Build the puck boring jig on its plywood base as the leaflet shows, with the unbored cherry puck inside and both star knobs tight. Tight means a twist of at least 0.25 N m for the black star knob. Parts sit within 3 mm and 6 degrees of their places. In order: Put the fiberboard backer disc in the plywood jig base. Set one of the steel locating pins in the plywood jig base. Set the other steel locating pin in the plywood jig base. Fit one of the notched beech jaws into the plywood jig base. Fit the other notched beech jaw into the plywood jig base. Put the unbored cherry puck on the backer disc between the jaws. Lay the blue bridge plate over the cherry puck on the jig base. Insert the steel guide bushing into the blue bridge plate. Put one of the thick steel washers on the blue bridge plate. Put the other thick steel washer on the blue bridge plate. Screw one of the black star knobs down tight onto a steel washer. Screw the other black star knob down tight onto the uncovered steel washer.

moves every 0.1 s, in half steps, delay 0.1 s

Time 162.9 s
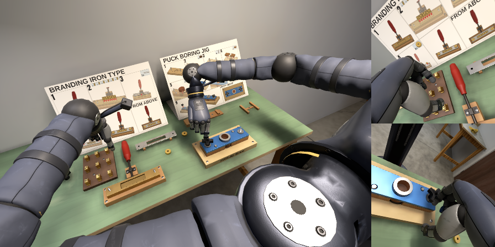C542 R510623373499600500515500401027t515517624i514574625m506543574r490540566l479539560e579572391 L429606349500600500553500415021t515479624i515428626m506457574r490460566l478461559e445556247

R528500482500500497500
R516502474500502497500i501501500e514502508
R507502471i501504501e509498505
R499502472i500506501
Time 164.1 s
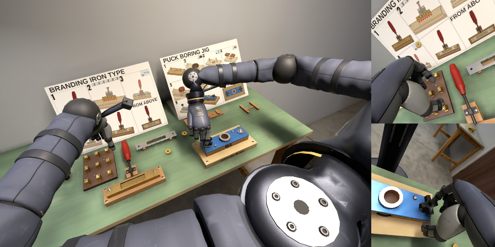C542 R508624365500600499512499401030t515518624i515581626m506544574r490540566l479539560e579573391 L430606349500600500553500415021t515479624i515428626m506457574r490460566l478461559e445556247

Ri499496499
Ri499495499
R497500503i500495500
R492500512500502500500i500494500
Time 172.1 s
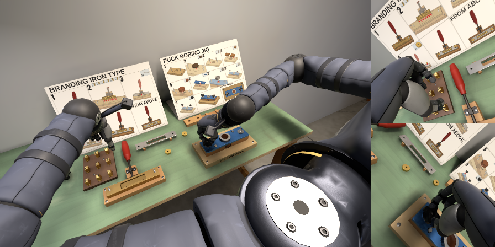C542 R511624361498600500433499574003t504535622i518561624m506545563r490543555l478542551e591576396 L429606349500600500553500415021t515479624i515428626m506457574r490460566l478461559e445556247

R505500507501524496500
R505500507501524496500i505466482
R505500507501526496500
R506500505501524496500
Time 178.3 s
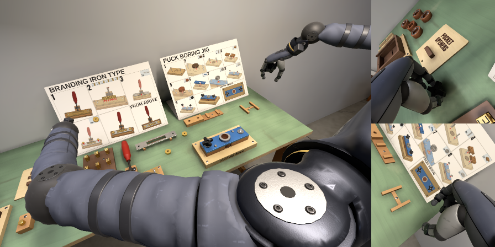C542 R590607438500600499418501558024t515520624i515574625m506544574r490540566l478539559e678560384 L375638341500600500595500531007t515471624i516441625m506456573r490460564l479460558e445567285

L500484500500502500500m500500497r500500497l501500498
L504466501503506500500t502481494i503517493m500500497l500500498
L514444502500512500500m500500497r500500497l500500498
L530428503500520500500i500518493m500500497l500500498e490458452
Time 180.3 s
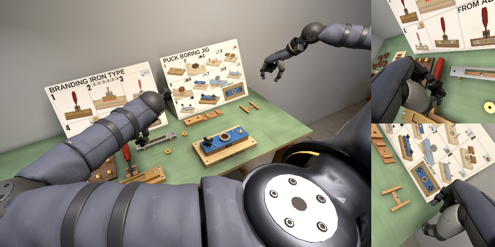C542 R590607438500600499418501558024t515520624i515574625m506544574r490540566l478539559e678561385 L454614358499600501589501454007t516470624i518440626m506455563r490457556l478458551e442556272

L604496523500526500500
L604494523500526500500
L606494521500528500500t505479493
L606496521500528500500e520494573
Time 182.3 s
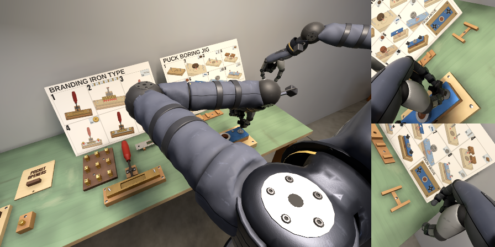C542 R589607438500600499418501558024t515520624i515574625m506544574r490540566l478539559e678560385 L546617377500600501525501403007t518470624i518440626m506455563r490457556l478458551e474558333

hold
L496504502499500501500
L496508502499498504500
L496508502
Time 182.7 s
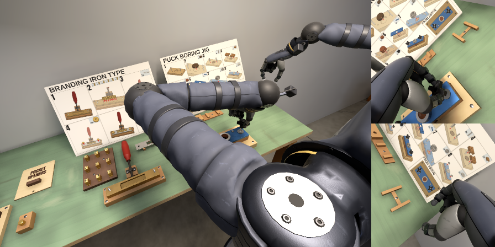C542 R589607438500600499418501558024t515520624i515574625m506544574r490540566l478539559e678560385 L545618377499600501525501403007t518470624i518440626m506455563r490457556l478458551e474558333

L497506500
L497506500
L499508499
L500510500
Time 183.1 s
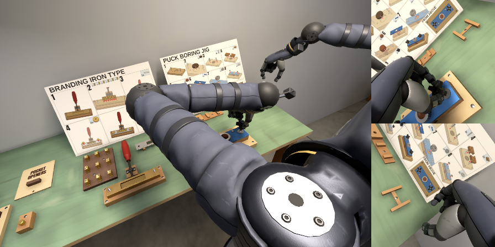C542 R590607438500600499418501558024t515520624i515574625m506544574r490540566l478539559e678560385 L545620378498600501525501403007t518470624i518440626m506455563r490457556l478458551e474559333

L501512499
L501512499
L500512500
L500510500
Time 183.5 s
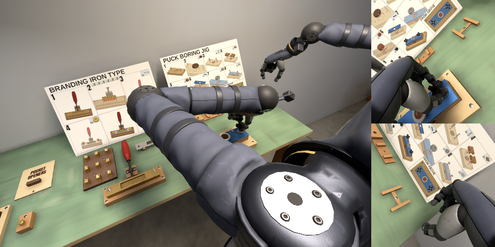C542 R590607438500600499418501558024t515520624i515574625m506544574r490540566l478539559e678560385 L545622377498600501525501403007t518470624i518440626m506455563r490457556l478458551e474561333

L500506500
Lt501479493
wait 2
L500502497499500499500t501488497i500512496
L503500497498500496500t500499500i500501500
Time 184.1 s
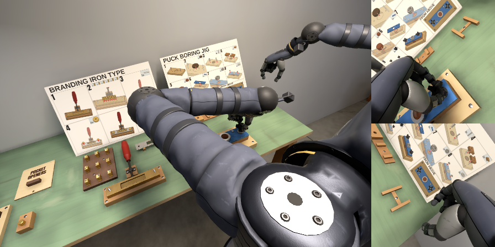C542 R590607438500600499418501558024t515520624i515574625m506544574r490540566l478539559e678560385 L545623378498600501525501403007t518470624i518440626m506455563r490457556l478458551e474561333

L503500494t500502500i500499500
Lt501503500i501498500
L504502493t501504500i501498500
L505502491t500507500i500493499m500501502r500501502l500501501
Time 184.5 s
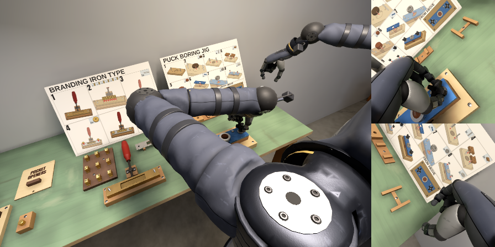C542 R589607438500600499418501558024t515520624i515574625m506544574r490540566l478539559e678560385 L545623377500600500526500403012t518472624i518436626m506455563r490457556l478458551e474562333

L504500490t499511500i499486498m500501506r500502504l501502503
L504500493t498508500i498486498m500502507r500503505l501502506
L507500495t498505500i497489498m500501507r500501506l500501504
L513500495499502499500i498498500m500500506l500500502e510496507
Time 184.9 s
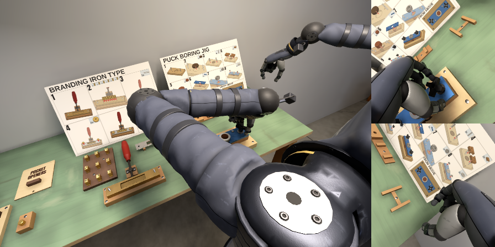C542 R589607438500600499418501558024t515520624i515574625m506544574r490540566l478539559e678560385 L546623375500600500525500403028t517482624i516422625m506457569r490459560l479460555e474562333

L518498492i499503501r500500503l500500502e513496509
L518498489t499500500r500500502e515496511
L519500482500502500500i501505501r500500502e513502509
L516500477i501506500r500500502l500500502
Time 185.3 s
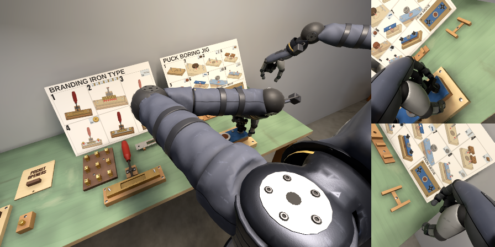C542 R589607438500600499418501558024t515520624i515574625m506544574r490540566l478539559e678560385 L550623374500600500525500403030t515483624i514419625m506457574r490459564l478460558e476561335

L510500471500502500500i501508500
L500502470i501509499
L489502471500502500500i501510499l501501501
L479500475
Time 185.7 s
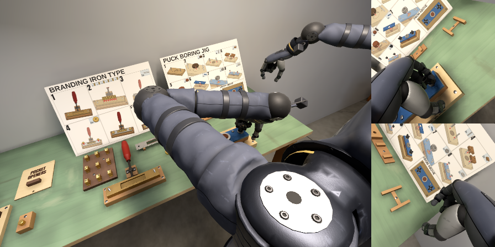C542 R590607438500600499418501558024t515520624i515574625m506544574r490540566l478539559e678560385 L551623368500600500523500403029t515483624i516422626m506457574r490459566l478460559e477562335

L473500485499502501500i500506499
L470500494i499503500
L469500504500502500500
L471502514i498498501
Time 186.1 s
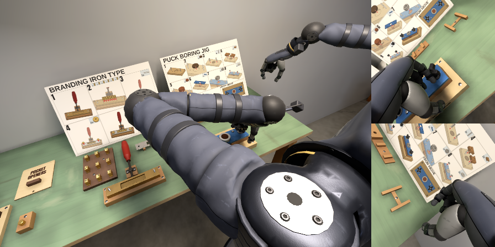C542 R590607438500600499418501558024t515520624i515574625m506544574r490540566l478539559e678560384 L547623366500600500521500402024t515483624i516430625m506457574r490459566l479461560e473562332

L477502522i498495500e487492488
L485502527499500501500i498493501e493490496
L497502530i498491501e500494503
L507502528500502500500i499489501e509500508
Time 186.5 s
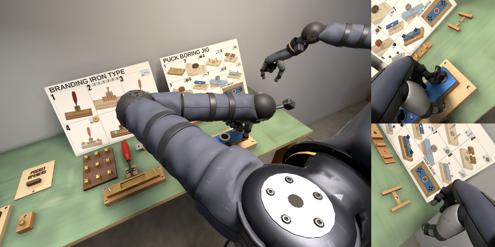C542 R589607438500600499418501558024t515520624i515574625m506544574r490540566l478539559e678560385 L543623370500600500520500402023t515483624i515432625m507457574r490459566l479461560e469561329

L518502525i499489501e515500514
L528502517i500491500
L529498507500502500500
L528500496i502497500
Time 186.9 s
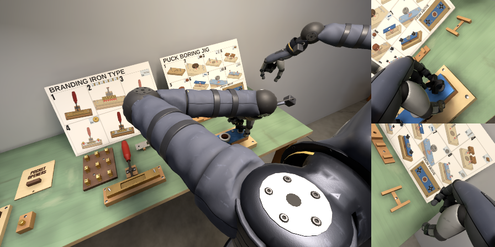C542 R589607438500600499418501558024t515520624i515574625m506544574r490540566l478539559e678560385 L547623374500600500519500402029t515483624i513420626m507457574r490459566l479461560e472561332

L524500486500504500500i502501500
L519500479i502503500
L510500474i502506500
L502500472i502508500
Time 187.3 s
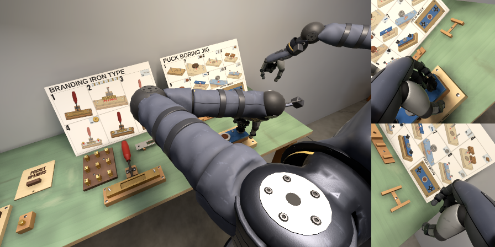C542 R589607438500600499418501558024t515520624i515574625m506544574r490540566l478539559e678560385 L551623371500600500518500402032t515483624i514416625m506457574r490459566l479461560e476561335

L490500472500502500500i501510500
L482500475500504500500i500511499
L472500483i499511499
L467500491i499508499
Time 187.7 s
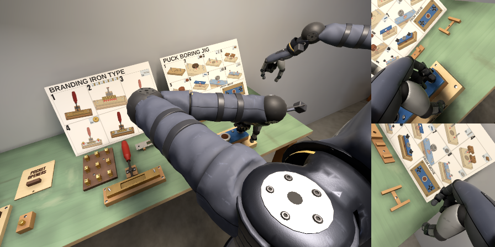C542 R590607438500600499418501558024t515520624i515574625m506544574r490540566l478539559e678560384 L550623366500600500515500401028t515483624i517423625m506457574r490459566l479461560e474562333

L466502504500500500500e474488478
L469502512i498500500
L477502522500500500500i498497500
L485502527i498494501
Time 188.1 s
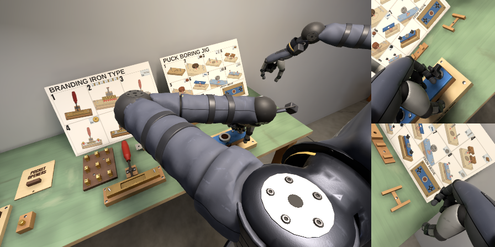C542 R590607438500600499418501558024t515520624i515574625m506544574r490540566l478539559e678560384 L544623367500600500514500401023t515483624i516432624m506457574r490459566l479461560e469560329

L494502530500502500500i498492501
L504502531i498489501
L517502526i499487501
L528502520499502499500i500488501
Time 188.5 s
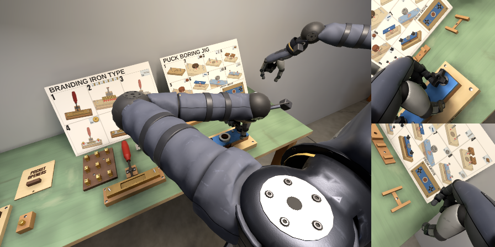C542 R589606438501600499418501558024t515520624i515574625m506544574r490540566l478539559e678560385 L543623372500600500514500401025t515483624i514428625m507457574r490459566l479461560e468560328

L530500509
L528500499500502500500
L515500495
L506500497i502502500
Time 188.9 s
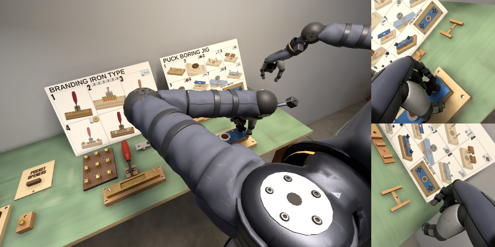C542 R590607438500600499418501558024t515520624i515574625m506544574r490540566l478539559e678560385 L549624374500600500513500401030t515482624i514417625m506457574r490459566l479461560e472561332

Li502504500
Li502506500
Li501507500
L503498497i501507500
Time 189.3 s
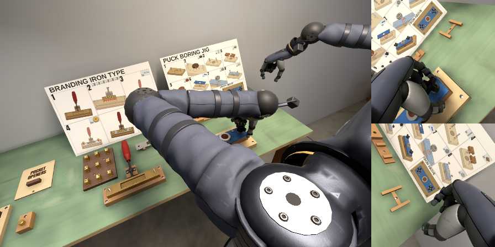C542 R589607438500600499418501558024t515520624i515574625m506544574r490540566l478539559e678560385 L549624374500600500513500401030t515483624i515419625m506457574r490459566l479461560e473561332

L507498490500502500500i501507500
L512500481i501507500
L509500473500502500500e503494503
L503500470i500508499
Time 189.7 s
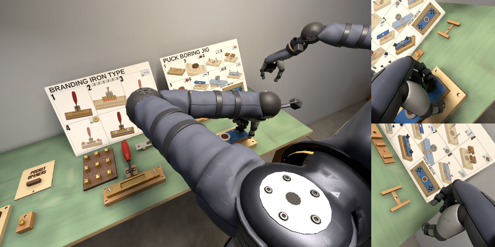C542 R589607438500600499418501558024t515520624i515574625m506544574r490540566l478539559e678560385 L550624371501600500512500401029t515483624i515421626m506457574r490459566l479461560e474562333

L492500471500502500500
L483500474499502501500i500508499
L475500483499502501500i500507499
L470500491500502500500
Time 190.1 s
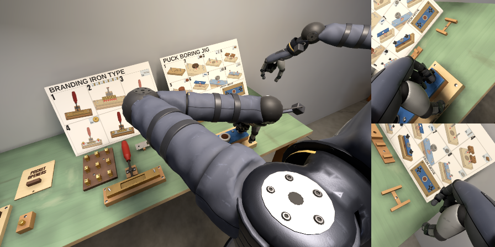C542 R590607438500600499418501558024t515520624i515574625m506544574r490540566l478539559e678560384 L549624366500600500510500400026t515483624i516426625m506457574r490459566l479461560e472561331

L469502501i499502500
L472500512i499498500
L477500522500500500500i498496501
L484502526500502500500i498494501
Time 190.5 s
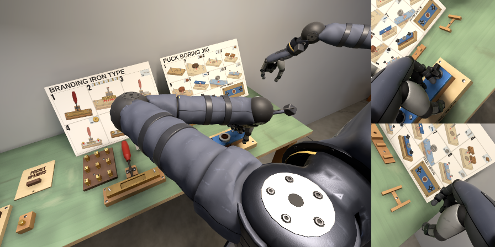C542 R590607438500600499418501558024t515520624i515574625m506544574r490540566l478539559e678560384 L543624367500600500508500400023t515483624i516432624m506457574r490459566l479461560e467560327

L494502530i498492501
L504502531i499491501
L517502526500502500500i499489501
L526502519i500490500e523496522
